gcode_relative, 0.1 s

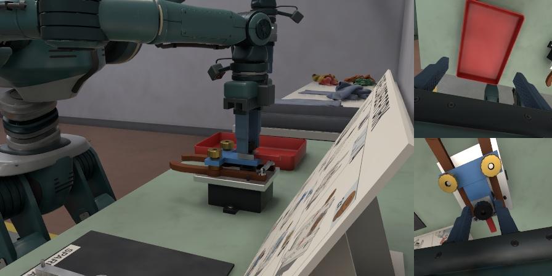R 520 -14 113, 0 0 -100, 14 99 0, 39. L 458 299 231, 0 0 -100, 0 -100 0, 110. Base. Camera 727 -672 294, -40 89 -24, 91 40 -2

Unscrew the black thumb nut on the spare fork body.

T1 G91 G1 X0.2 Y0.3 Z-0.1 A0.0 B0.0 C-12.8 S39.4
